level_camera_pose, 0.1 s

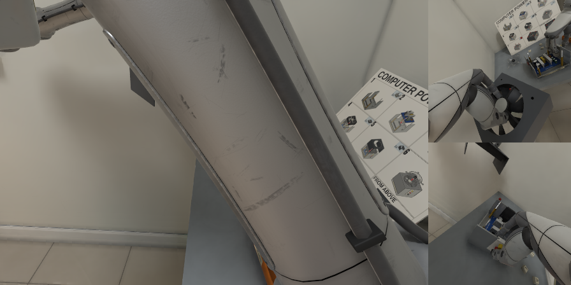R 107 374 537, -3 100 2, -4 -2 100, 13, tips 16 35 134, 26 64 135, 7 64 135, -11 47 60. L -134 230 798, -1 100 0, -96 -1 -28, 22, tips 14 -24 134, 16 -75 135, 7 -49 67, -11 -47 60. Base. Camera 438, 3 50 86, 100 -7 0
R527593384497600502496498600013t500500500i500500500m500500500r500500500 L467557450499600500404499472022t500500500i500500500m500500500r500500500 B500500500

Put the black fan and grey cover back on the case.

R527594384497600502496498600000t498517494i498490497m500494497 L467557450499600500404499472007t491471490i504528490m500501500
